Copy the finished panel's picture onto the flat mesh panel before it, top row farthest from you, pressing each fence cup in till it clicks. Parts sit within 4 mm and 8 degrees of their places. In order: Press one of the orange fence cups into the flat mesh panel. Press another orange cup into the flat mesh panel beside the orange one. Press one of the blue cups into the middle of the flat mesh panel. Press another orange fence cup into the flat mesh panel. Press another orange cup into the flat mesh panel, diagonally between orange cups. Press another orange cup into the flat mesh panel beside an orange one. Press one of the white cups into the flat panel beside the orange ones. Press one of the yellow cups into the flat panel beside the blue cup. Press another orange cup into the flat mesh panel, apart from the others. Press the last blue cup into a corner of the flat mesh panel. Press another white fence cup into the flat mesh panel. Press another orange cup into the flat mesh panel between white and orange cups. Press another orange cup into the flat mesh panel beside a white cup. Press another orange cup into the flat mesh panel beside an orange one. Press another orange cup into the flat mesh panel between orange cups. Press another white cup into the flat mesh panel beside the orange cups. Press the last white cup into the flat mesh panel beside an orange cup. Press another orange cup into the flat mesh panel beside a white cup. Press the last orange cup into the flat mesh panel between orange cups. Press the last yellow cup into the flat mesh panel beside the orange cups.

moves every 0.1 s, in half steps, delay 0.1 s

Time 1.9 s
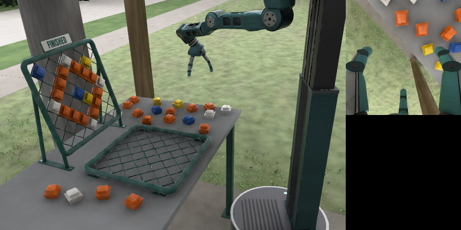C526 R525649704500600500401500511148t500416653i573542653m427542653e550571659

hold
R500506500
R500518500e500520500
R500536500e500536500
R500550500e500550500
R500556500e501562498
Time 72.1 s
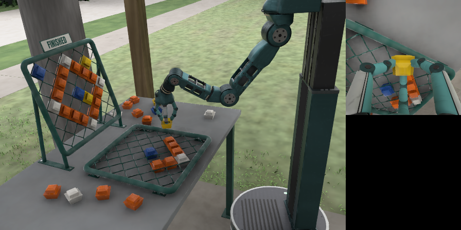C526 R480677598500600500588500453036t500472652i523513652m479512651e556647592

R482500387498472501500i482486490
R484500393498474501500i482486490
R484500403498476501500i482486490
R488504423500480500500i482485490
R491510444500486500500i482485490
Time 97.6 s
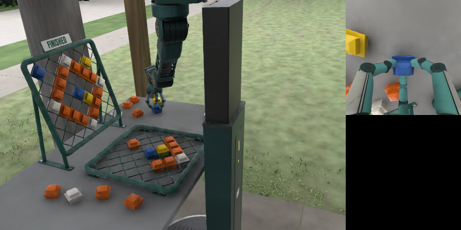C526 R462690676500600500498500400035t500474652i524514651m479512651e481621596

R494434490500498500500
R483452473499494498500
R471472452499488498500
R459488429500482500500
R452496412500478500500
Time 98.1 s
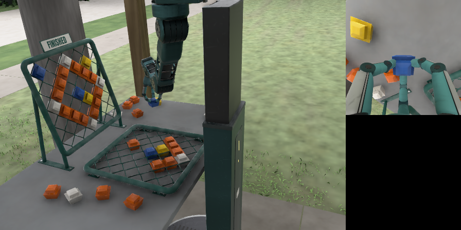C526 R457677666500600501506501400035t500474652i524514651m479512651e480628586

R450502402498474501500i476485487
R450502402498474501500i476485487
R453500402498474501500i476484487
R456500400499474498500i476484487
R458502399499474498500i476484487
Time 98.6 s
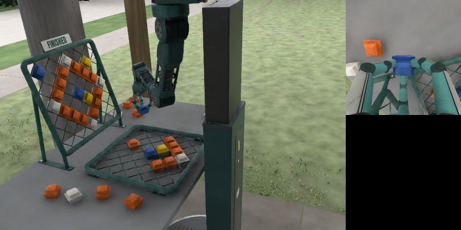C526 R445677643500600501527501404035t500474652i524514651m479512651e481635572

R460502398498472501500i476484487
R462500399498472501500i476484487
R461500397498472501500i476484487
R463500396498470501500i476484487
R464500398498470501500i476484487
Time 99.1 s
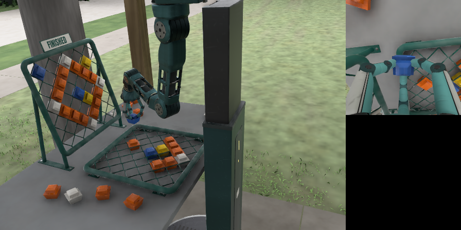C526 R435677616500600501550501413035t500474652i524514651m479512651e486640556

R466500397497470499500i476484487
R466500397497468499500i477483487
R467500396498468501500i477483487
R467502396498468501500i477483487
R467502396498466501500i477483487
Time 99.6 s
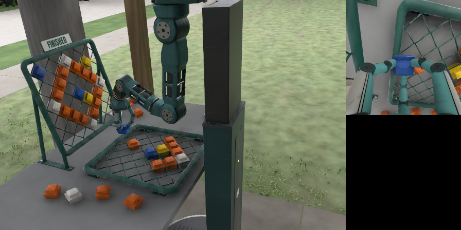C526 R425677587500600501574500433035t500474652i524514651m479512651e493641545

R467500399498466501500i477483487
R467500399498466501500i477483487
R466500397498466501500i477483487
R465500395498464501500i477483487
R464500398497466499500i477483487
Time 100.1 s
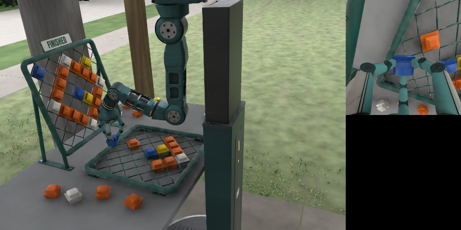C526 R418677562500600501590500456035t500474652i524514651m479512651e495641543

R464500402497468499500i477482487
R468500412498472501500i477482487
R475504431498478501500i477482487
R480510451498484501500i477482487m521488489
R489516474i477482487
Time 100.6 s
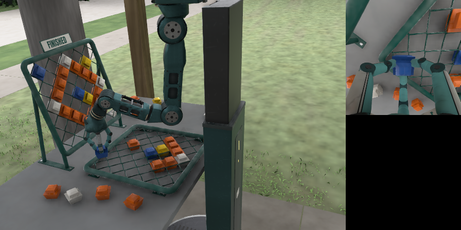C526 R410678540500600500598500480035t500474652i524514651m479512651e490641542

R498518492500496500500i477482487
R500512500i477482487
Ri477482487
Ri477482487
Ri477482487
R500504500i477482486
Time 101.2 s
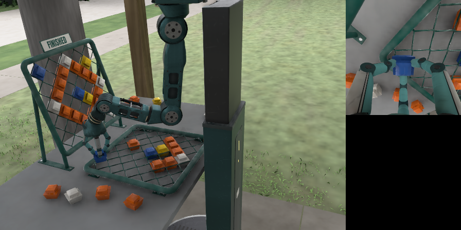C526 R409681538500600500599500483035t500474652i524514651m479512651e489641542

R500520500i477481486
R499540498i477481486m520488489
R499548498i477481486
R500548500i477481486
R501546502t501520490i477481486
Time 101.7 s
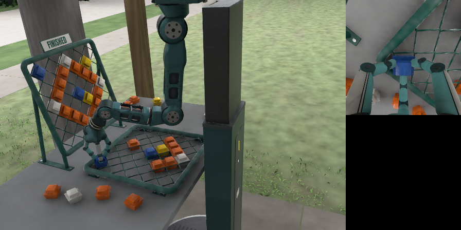C526 R409689538501600500599500483035t500474652i524514651m479512651e490641542

R501544502t501520490i477481486
R500532500t501519491i478481487
R500532500m523487487
R498514501
R498496501498500497500
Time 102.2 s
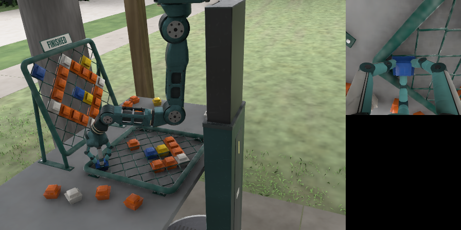C526 R409693538499600501598501483035t500474651i524514650m479512650e491641542

R500492500
R500492500
hold
hold
R498494501t500510497i487493495m512493495
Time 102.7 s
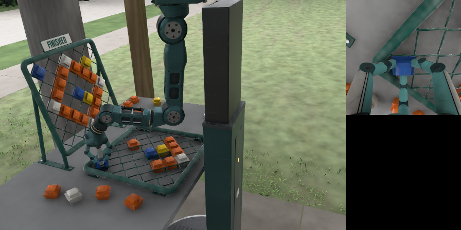C526 R409693538500600500598500483035t500474651i524514651m479512651e492641542

R498496501t500501500i499500500m501500500
R498492501t500499500i501500500m499500500
R497484499t500499499i501501499m499501499
R498462497t500498499i501501499m499501499
R497446488500502500500t500497500m498501500
R489456462500506500500t500491501i507504501m491505501
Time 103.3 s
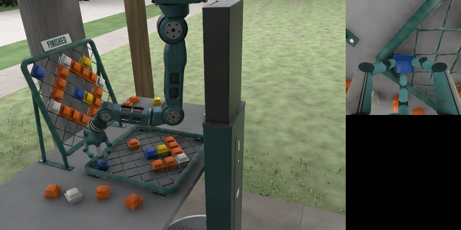C526 R408687537500600500598500483041t500471651i526515651m477513651e490641542

R480476435502508499500t500491501i507504501m490506501
R473492416502510499500t500493501i506504501m492505501
R470498411499512498500
R470500408499514498500
R470500408500514500500t500499500m499501500
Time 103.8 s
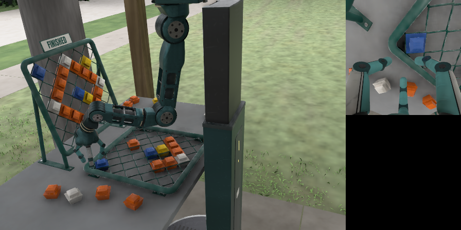C526 R402682519500600500597500474060t500461652i533519652m467519652e478639536

R469500406498512501500
R470500408498512501500
R471500413500512500500
R474500422500512500500
R479502438500508500500
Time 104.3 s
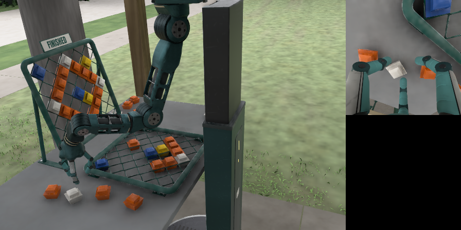C526 R396682498500600500593500464062t500461652i534519652m466520652e468634525

R486506454498506501500
R493512476
R498514492
R501510502
R501504502
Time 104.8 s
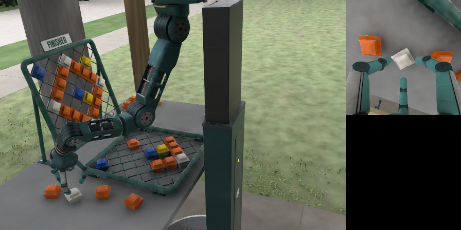C526 R392685487500600500591500460062t500461652i534519652m466520652e462630519

hold
hold
R500524500t500505500i496497500m504498500
R498544501t500511500i491495500m509495500
R499542503t500511500i490494500m510494500
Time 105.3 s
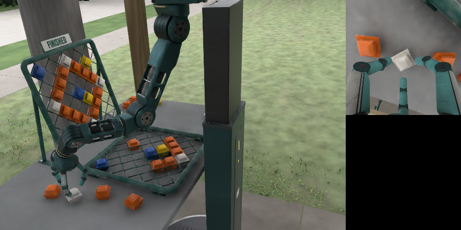C526 R392688488500600500592500460057t500463652i532518652m468519652e462630519

R498526501500498500500t500512500i490494500m510494500
R500512500t500502499i497498499m502499499
Rt500508496i489494495m511493495
Rt500516493i481489490m521488489
R500500500t500521491i478487487m526485486
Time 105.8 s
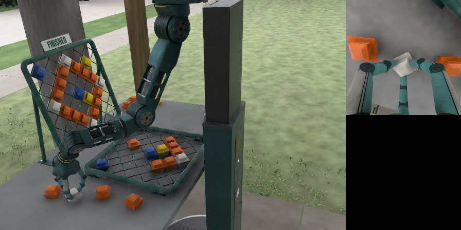C526 R392693488500600500592500460037t500473651i521512651m475514651e462630519

R500478500i479488489m525485487
R500452500i480489489
R503432501m524485487
R510432505500502500500m524485487
R525452515500504500500
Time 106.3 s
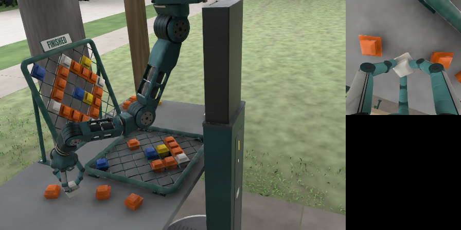C526 R392683488500600500592500460035t500474651i520512650m476514651e462630519

R543472528500508500500
R563488539502510499500
R578496548502512499500m524485487
R584500554499514498500i481489490m524484487
R584500554499514498500m524484487
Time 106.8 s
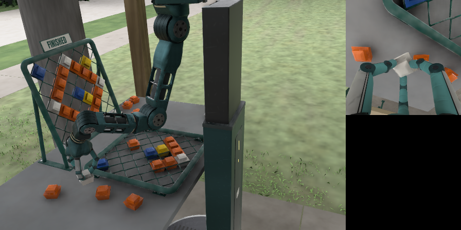C526 R407677497499600500588500453035t500474651i520512650m476514651e473636525

R583502553502514499500m524484487
R583502553502514499500m523484487
R583500553502514499500m523484487
R583500553499512498500m523484487
R578500548499512498500m523484487
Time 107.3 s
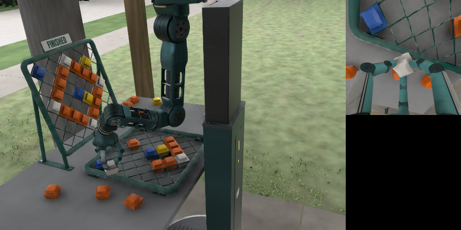C526 R429677511499600500582500442035t500474651i520512650m476514651e491641538

R572502545502512499500m523483487
R557506536502510499500m523483487
R541510525502506499500m523483487
R522516513m523483487
R508520505m523483487
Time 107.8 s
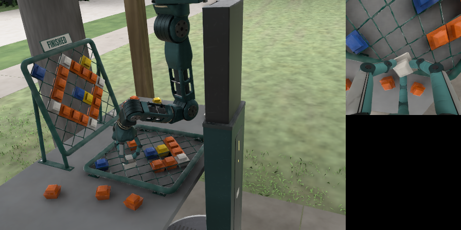C526 R444679520500600500577500436035t500474651i520512650m476514651e505641550

R500514500499500498500m523483487
Rm523482487
Rm523482487
Rm523482487
R500504500m522482487
R501520502m522482487
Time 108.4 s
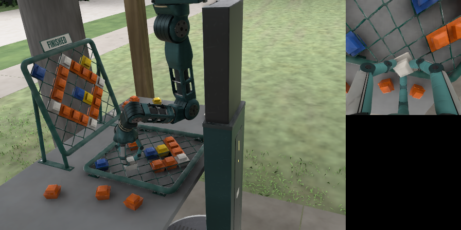C526 R444681520500600500577500436035t500474651i520512650m476514651e506640551

R502540503500498500500t499520491i482490491m522482487
R502550503t499520491m523482487
R503550501t499520491m523482487
R500544500t499520491m523481487
R500540500t499520491m523481486
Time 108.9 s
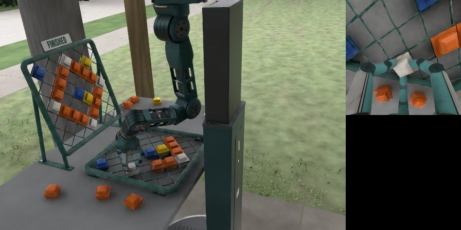C526 R445690521501600500577500436035t500474651i520512650m476514651e508640553

R500530500t499519491m522482487
R500530500t500518492i479488488
R498514501
R498496501
R498492501
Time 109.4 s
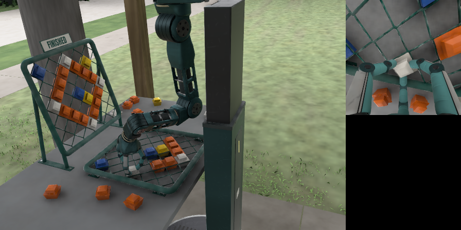C526 R445693521499600500577500436035t500474650i520512650m476514650e508640553

R500492500
hold
R498492501
Rt500515495i484491492m519489492
R498496501t500505499i494497498m507496498
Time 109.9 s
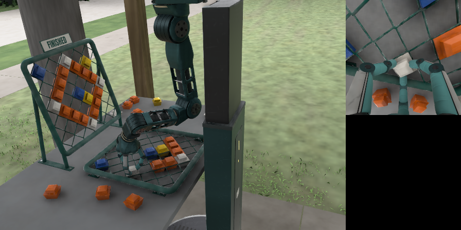C526 R445693521500600500577499436035t500474651i520512651m476514651e508640553

Rt500499500i500500499m500500499
R498492501t500499499i501500499m499500499
R497484499t500498499i501501499m499501499
R495462496500498500500t500498500i501501500m499501500
R490446487500496500500t500494500i506504500m496502500
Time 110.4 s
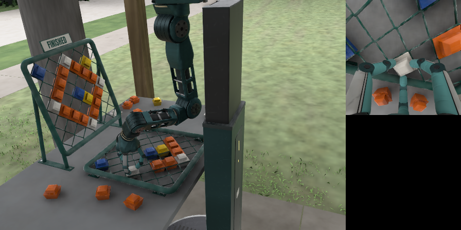C526 R445690521500600500577500436040t500471651i522513650m474515651e508640552

R473456463500490500500t500491501i510506501m493504501
R453476437500484500500t500492501i510506502
R437492419502480499500t500495501m495503501
R430498411500478500500t500497501i504502501
R431500413500480500500
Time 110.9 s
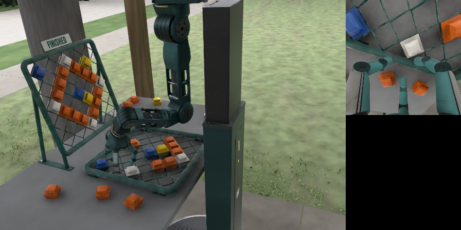C526 R434682507500600500584500446060t500462652i533519652m467519652e493641540

R441500421500480500500t500499500
R454504439498484501500
R467508457498488501500
R482512478
R493512492
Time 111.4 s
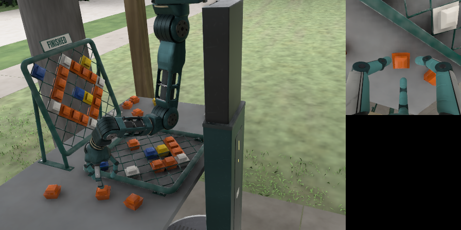C526 R421683491500600500591500459062t500460652i534520652m466520652e483639529

R500510500
hold
hold
hold
R500522504t500503500i498499500m502499500
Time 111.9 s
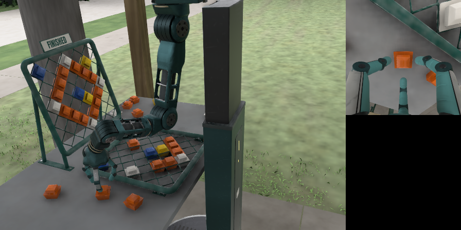C526 R421685490500600500591500459062t500460652i534520652m466520652e483639529

R501542506t500508500i493496500m507496500
R501542506t500512500i490494500m510494500
R501528502t500512500i490494500m510494500
R500514500
Rt500505498i492495497m507496497
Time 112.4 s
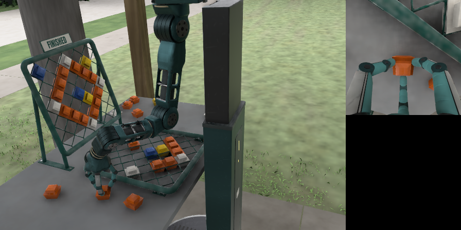C526 R421692491500600500591500459042t500472653i526515653m474515652e484639530

Rt500513494i482490491m517490492
R500502500t500521490i473485485m525485486
R500478500
R500452500
R501432502
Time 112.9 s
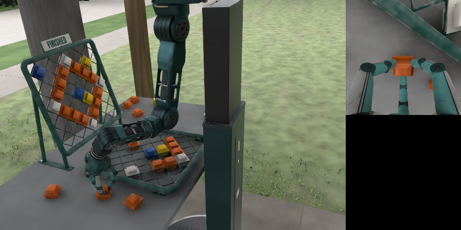C526 R421691491500600500591500459037t500474652i524514652m477513651e484639530

R507432508
R521450520500496500500
R537472534500492500500
R554490551500490500500
R566498563500488500500
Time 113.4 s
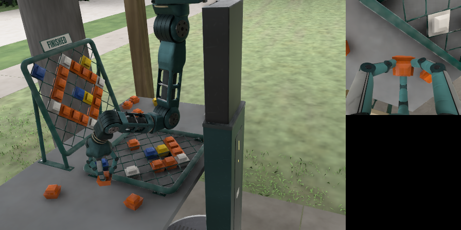C526 R425678495500600500592500461037t500474652i524514652m477513651e486640533

R572500569502486499500
R571500567502486499500
R571500567499486498500
R571502567499486498500
R566500563500488500500
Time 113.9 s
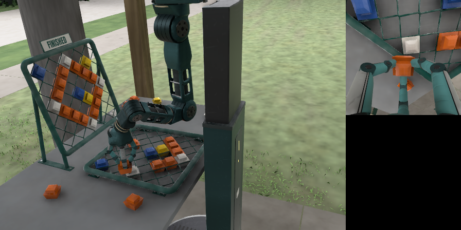C526 R445677514500600500597500474037t500474652i524514652m477513651e509639555

R560500557502488499500
R548506545502490499500
R536512532500494500500
R519516516i475484487m523487488
R506518506i476484487
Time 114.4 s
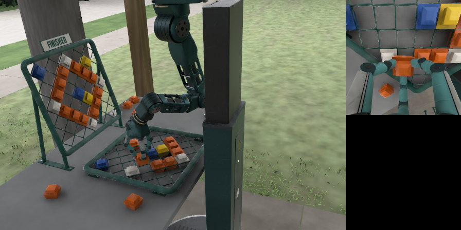C526 R457678525500600500598500482037t500474652i524514652m477513651e521634567

R500514500i476484487
R500506500i476484486
Ri476484486
Ri476484487
R500504500i476484487
R498520501500498500500i476484487
